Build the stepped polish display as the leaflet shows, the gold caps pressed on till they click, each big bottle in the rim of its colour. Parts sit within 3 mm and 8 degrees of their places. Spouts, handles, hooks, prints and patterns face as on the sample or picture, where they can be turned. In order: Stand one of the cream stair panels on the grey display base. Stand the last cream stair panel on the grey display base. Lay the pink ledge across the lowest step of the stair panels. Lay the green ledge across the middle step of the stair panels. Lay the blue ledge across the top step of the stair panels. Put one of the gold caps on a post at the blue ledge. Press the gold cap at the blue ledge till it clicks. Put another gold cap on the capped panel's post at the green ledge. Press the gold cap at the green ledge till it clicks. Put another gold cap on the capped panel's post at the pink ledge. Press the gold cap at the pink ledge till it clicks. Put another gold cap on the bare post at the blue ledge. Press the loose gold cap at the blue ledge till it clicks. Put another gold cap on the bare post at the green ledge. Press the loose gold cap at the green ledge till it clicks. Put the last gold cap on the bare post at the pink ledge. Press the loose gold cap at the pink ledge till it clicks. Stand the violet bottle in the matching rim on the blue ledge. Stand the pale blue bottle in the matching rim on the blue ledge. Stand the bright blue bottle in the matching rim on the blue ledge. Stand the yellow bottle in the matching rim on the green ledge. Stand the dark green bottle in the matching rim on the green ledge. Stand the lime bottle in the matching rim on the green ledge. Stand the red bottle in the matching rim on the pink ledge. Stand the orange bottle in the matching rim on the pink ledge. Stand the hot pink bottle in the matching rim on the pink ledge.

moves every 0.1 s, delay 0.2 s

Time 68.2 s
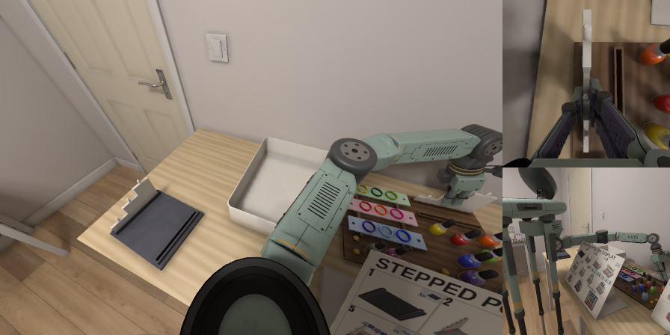C546 R667620327540591487470500405007e553568319

R494476500
R485470500
R472470500500497500500
R460475499499494499500
R451482500499490499500
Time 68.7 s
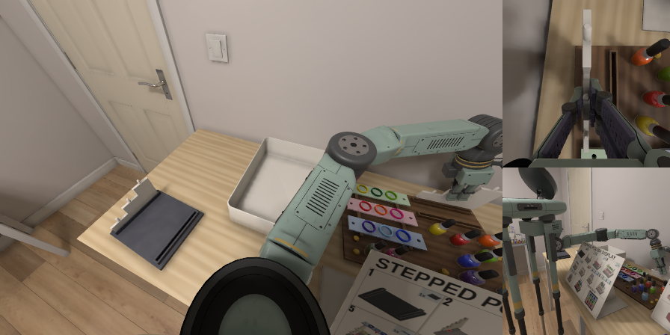C546 R661608327541591488471501404007e546562323

R448489500499487500500
R447494499499486500500
R449496499499487500500
R456496499499491500500
R466497499499495501500
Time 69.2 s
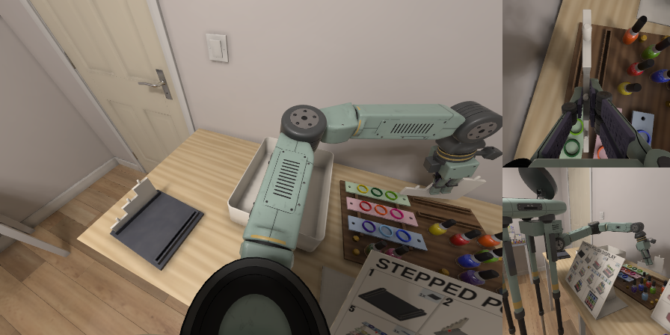C546 R637603327544590497491501400007e517552333

R477498500
R486499500
R493500500500500500500
hold
hold
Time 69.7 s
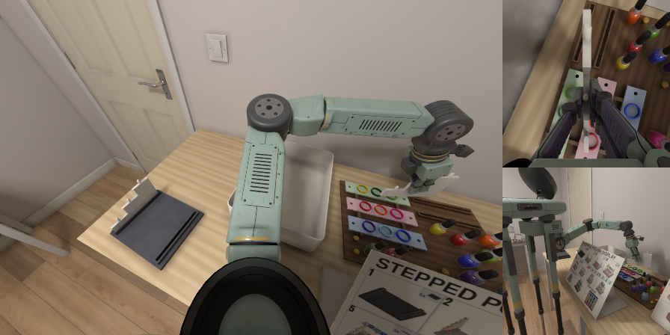C547 R623602327543590499497500400007e506550334

hold
B497501505
B488503519
B477505537
B469507550
B467507553
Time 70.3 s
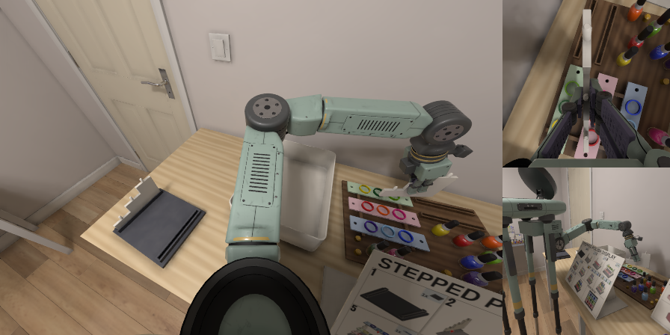C547 R623602327543590499497500400007e503550332

B471506546
B482504529
hold
hold
hold
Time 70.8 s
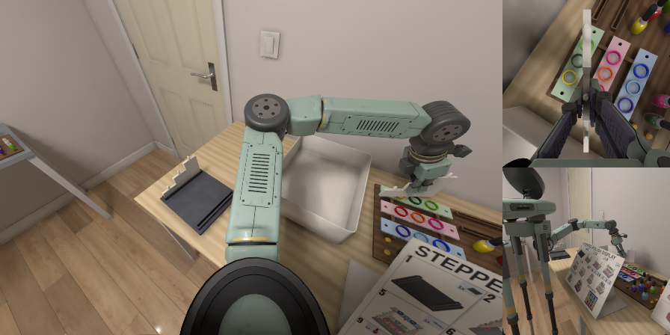C546 R623601327544590499497500400007e506550334

hold
hold
hold
R498493500
R494484500
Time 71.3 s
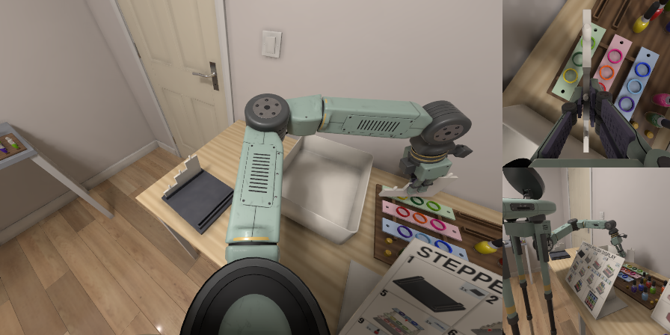C546 R623602327543590499497500400007e506550334

R482477499
R469476499500499500500
R455482499500496500500
R447489499499493500500
R444496499499491500500e446509496
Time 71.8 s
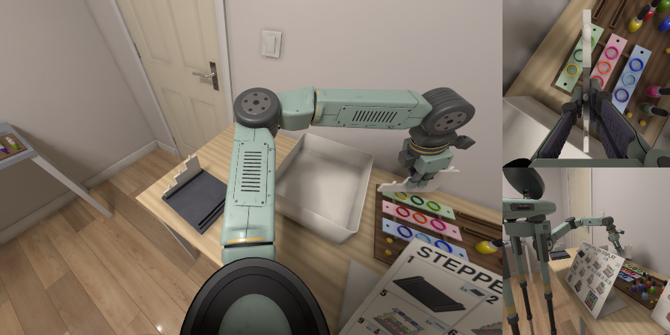C547 R610592327544590501500501400007e493544332

R442499499499490500500e445515494
R443501499500490500500e445510488
R442501499500489500500e444502480
R442501499499489500500
R441502499499488500500
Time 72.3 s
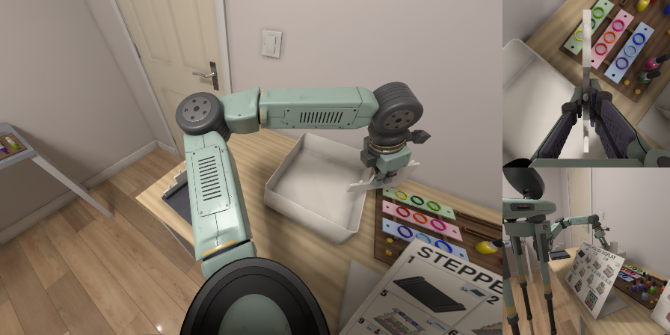C547 R584591326544589508516501401007e464548326

R442502499499487500500
R441501499500487500500
R442501499500487500500
R443501499500487500500
R442501500499487500500e456509447
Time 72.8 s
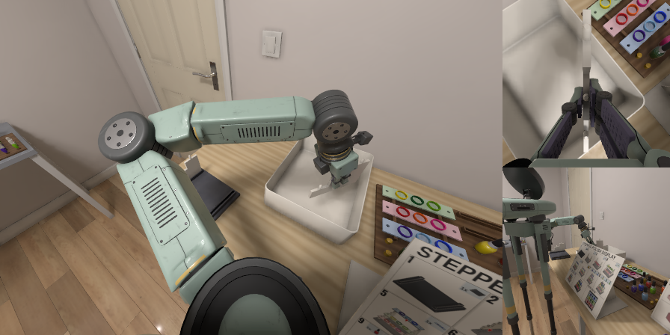C546 R553591326543589517537500407007e435551308

R441501499499487500500
R441501499500487500500
R443501499500487500500
R441501500500487500500
R441501499500488500500
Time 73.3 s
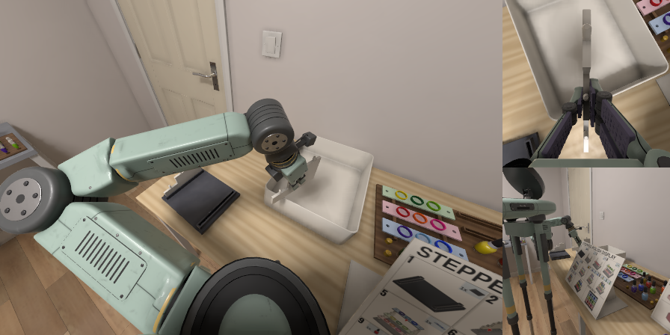C547 R523592325538588527558500418007e414560278

R443503499500489500500
R443505500500489500500
R443508500500490500500
R443512499500491500500
R446520499500493501500
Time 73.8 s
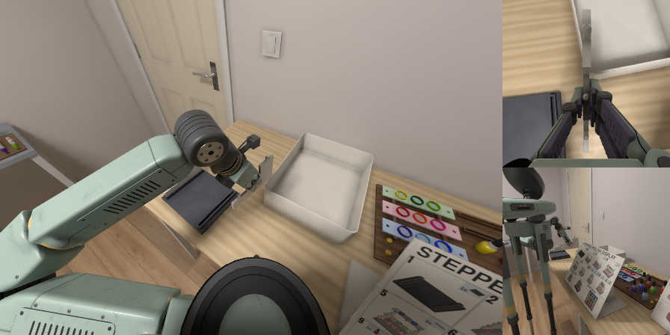C547 R492593325533588535574499432007e408575248

R454527500500495501500
R467531500
R480531500
R490525500
R497515500
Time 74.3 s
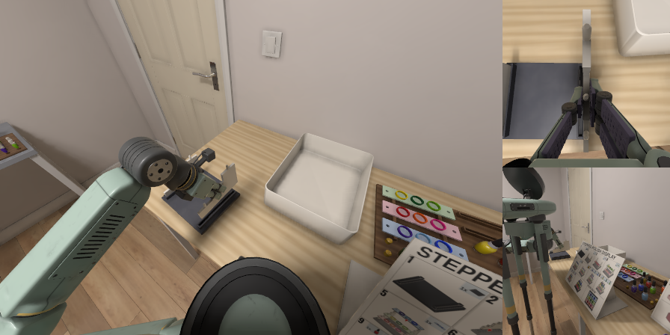C546 R469606325529588538579500439007e411591230

R500507500
hold
hold
hold
R499503500
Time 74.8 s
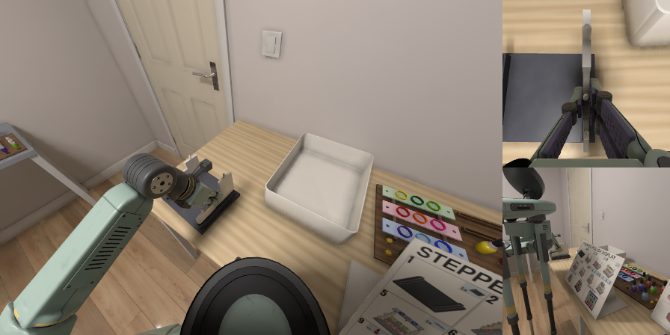C547 R468612325529588538579500439007e411594228

R499507500500501499500
R499508500
R499506500
R499504499
R499504498
R499505498499500501500
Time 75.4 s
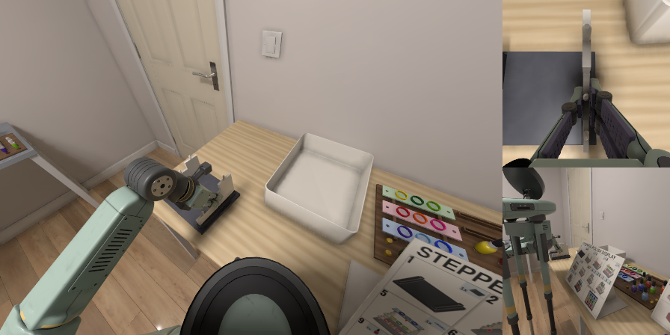C547 R467615325530588537579499439007e412597227

R500506499
R500508500497500502500
R500509501496500503500
R500506501496500503500
hold
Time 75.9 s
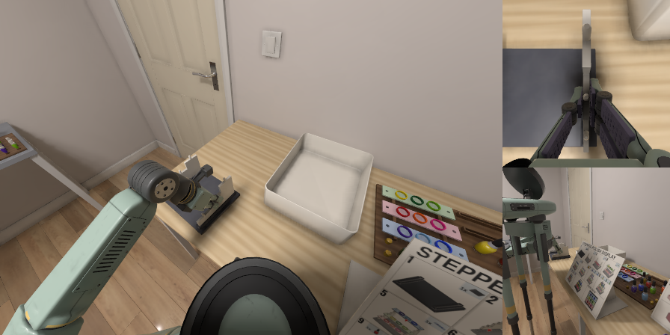C546 R468618325528589535579499439007e412596229

hold
hold
R499500499500500500510
hold
R500500500
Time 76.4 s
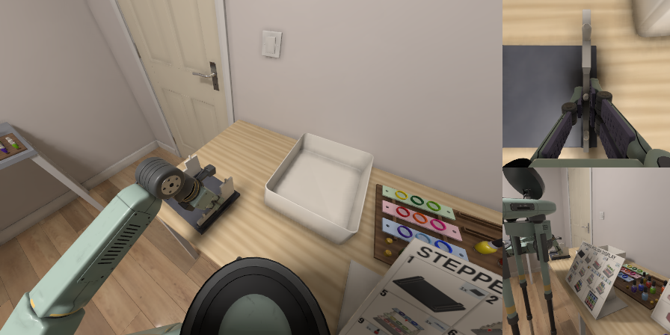C547 R468619325527591533579499439009e411595230

hold
hold
R500494500
R500486500
R500471500
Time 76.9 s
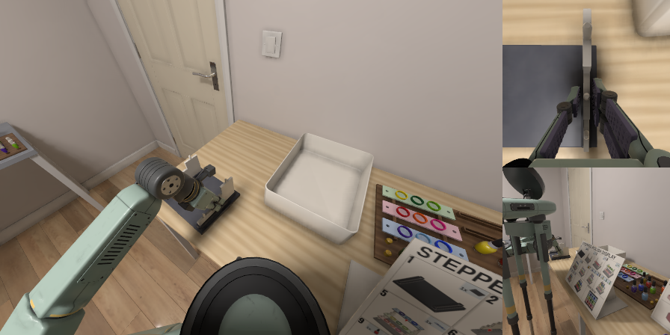C546 R468619325527591533579499439018e411594230

R500459500
R500456500
R501460500
R504472501
R508484500
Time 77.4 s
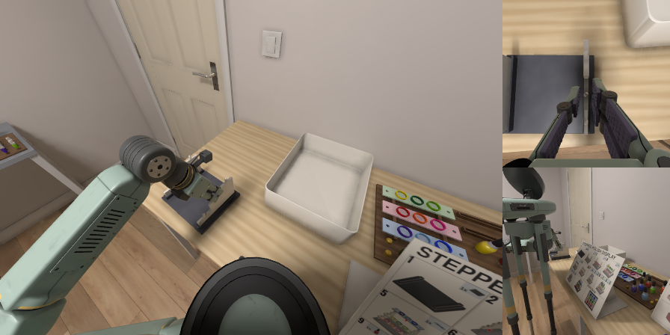C546 R468601325526591533579500439018e409582235

R521493499499501500500
R536499498499503500540
R548502497499507501540
R553503497498510502540
R557503496497512502539
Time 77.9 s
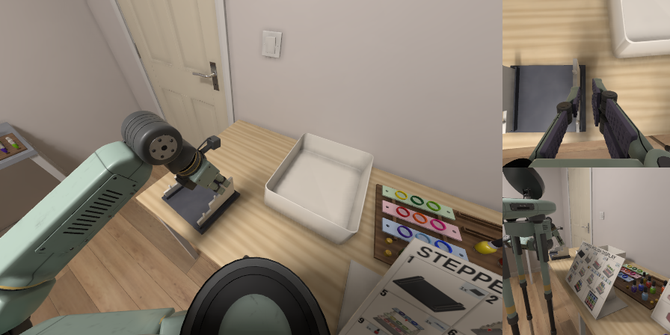C546 R479595324527591531577499436021e408574245

R558504496497513502500
R558503496497514503500
R556503496498514503500
R558503496498515503500
R557503496497516503500
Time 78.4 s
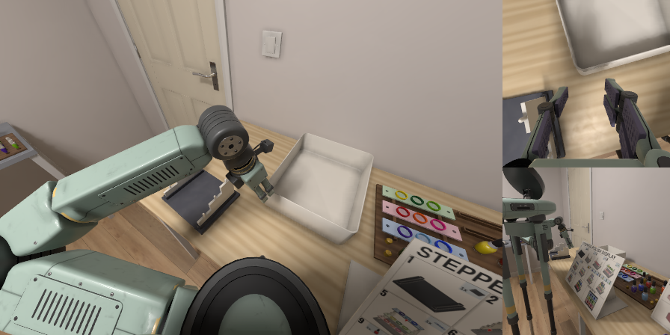C546 R512597322527594519559500419064e414559276

R557503496497517504500
R557503497498517504500
R556503497499517504500
R556503497499517504500
R556502497499518505500e562490545
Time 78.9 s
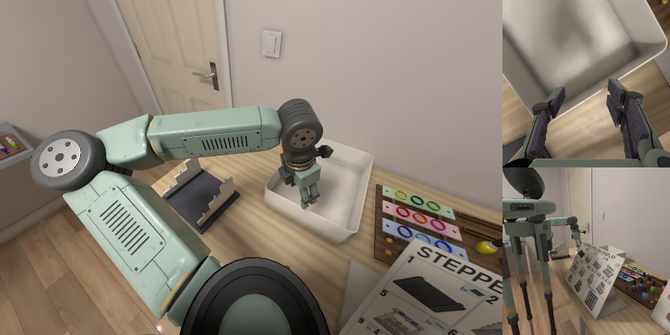C546 R542598320523597507532499405064e438546308

R557502497499518505500e567506546
R557503497500517505500e568513541
R558504497500517504500
R556503497500517504500
R557502496501517505500
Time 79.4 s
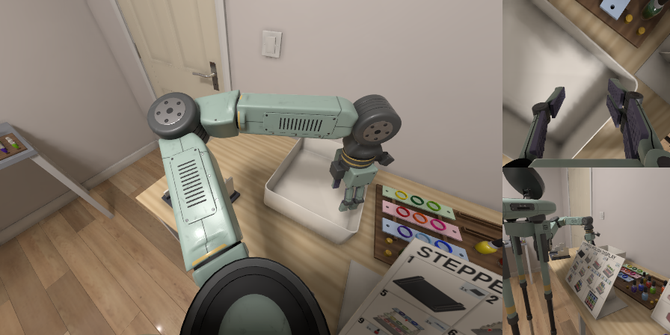C547 R569600318516599500504499400064e473546329

R557503497502516505500
R556503498502515504500
R556503498501515503500
R555503498501514503500
R556505498502513503500
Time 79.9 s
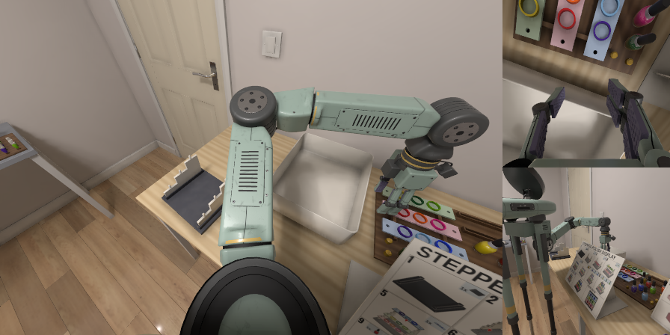C546 R602601316505600497472499404064e509546332

R557508498503512503500
R552514498502509502500
R547520499502507501500
R537526500
R523528500
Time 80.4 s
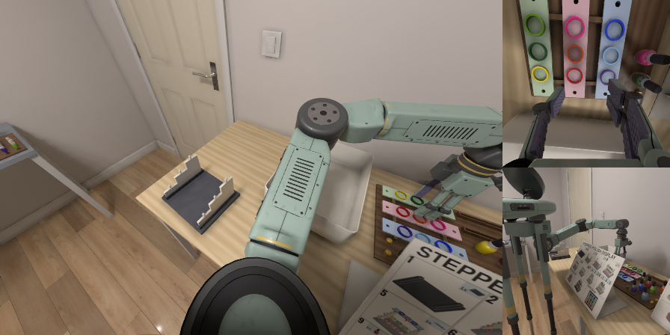C546 R627606314499600499455499411064e541552323

R512525501
R504517502500500499500
R501509502
hold
hold
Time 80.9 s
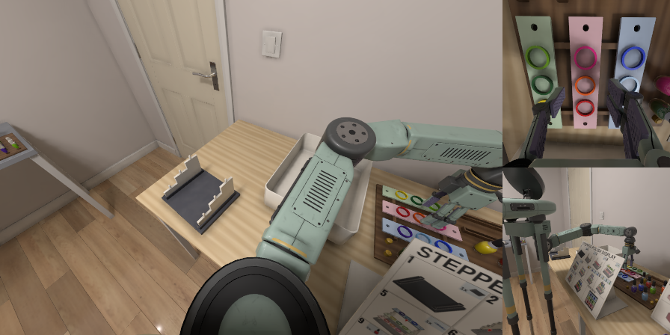C547 R637618314499600500452499412064e547557321

R499500500
hold
hold
R500505501
R500512501
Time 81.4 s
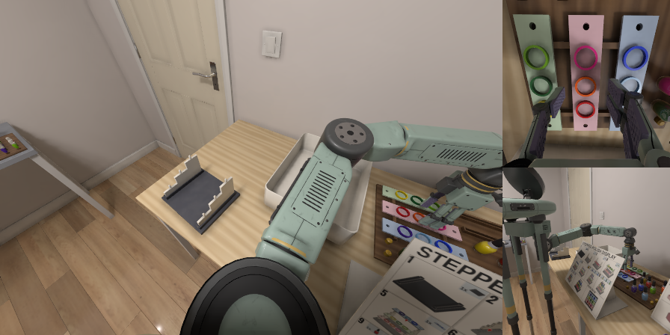C546 R636618314500600500453500412064e546557322

R500518500
R500520500
R500517500
R500512500
R500505500
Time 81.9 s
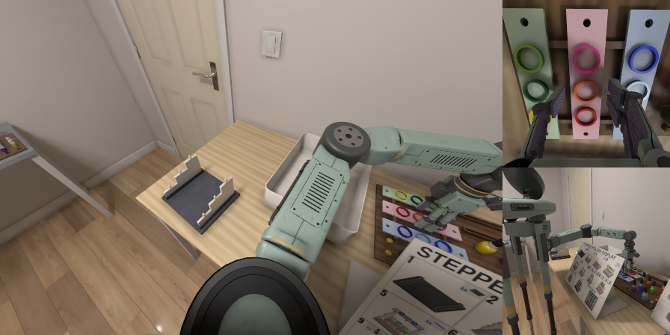C546 R636625314499600500453500412064e547561322

hold
R500500500
R500500500500500500460
R500500500500500500460
R500500500500500500460
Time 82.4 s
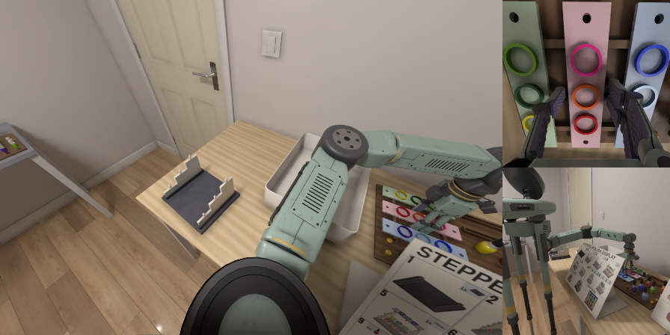C546 R636627314500600500453500412060e547562323

R500500500500500500460
R500500500500500500460
R500500500500500500490
R500500500500500500490
R500500500500500500490
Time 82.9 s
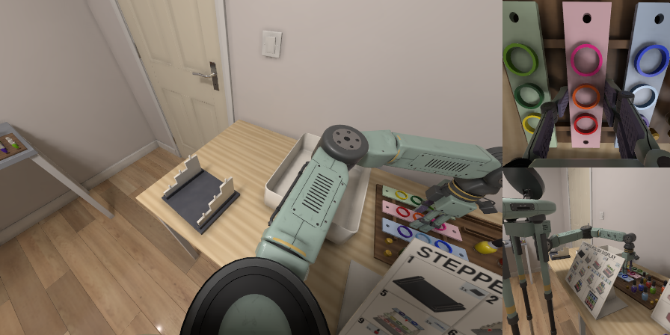C546 R636627314500600500453500412049e547562323

hold
hold
R499493500
R498483500
R491468501
R483459501
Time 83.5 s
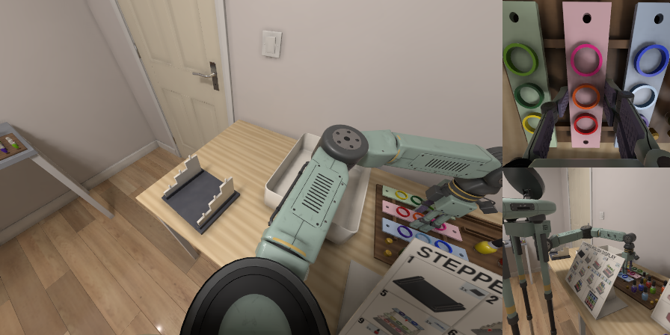C547 R636626314500600500453500412048e546560322

R471457502
R460462503
R452470504
R447476504499501501500
R445482504499502501500
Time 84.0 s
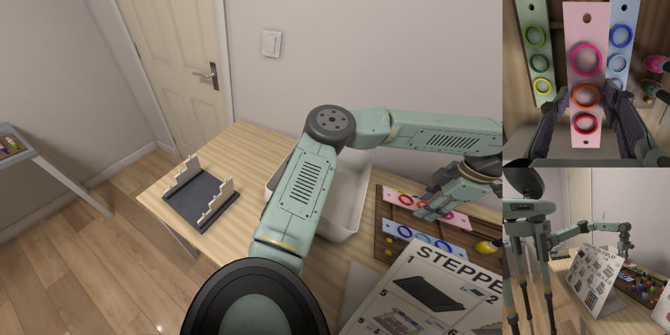C546 R622606315500600500453501412048e529549328

R443486504
R443490504500501501500
R442492504500501501500
R441495504499502501500
R441496504
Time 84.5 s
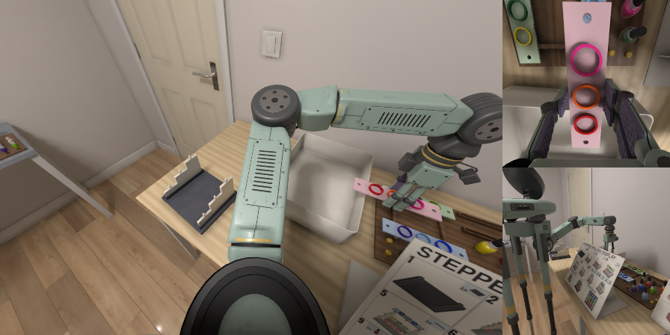C547 R593598317500600501450501413048e501544332

R443498504499501501500
R443499504499501501500
R442499504499502501500e444513489
R441498505500502501500e443515485
R441499505500502501500e444514480
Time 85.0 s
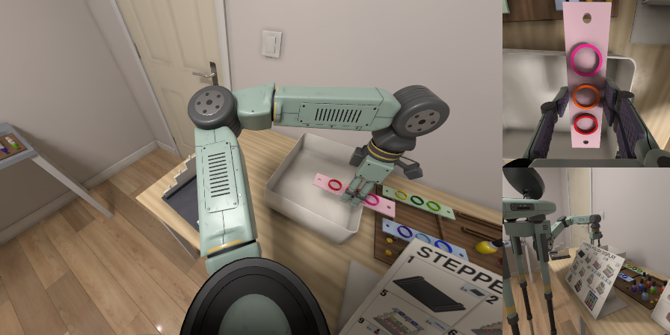C546 R563596319500600500448500414048e470546328

R441499504e444514475
R441498504499502501500e444505466
R443498504e447499459
R443498505500502501500e450502456
R441499505e452500449
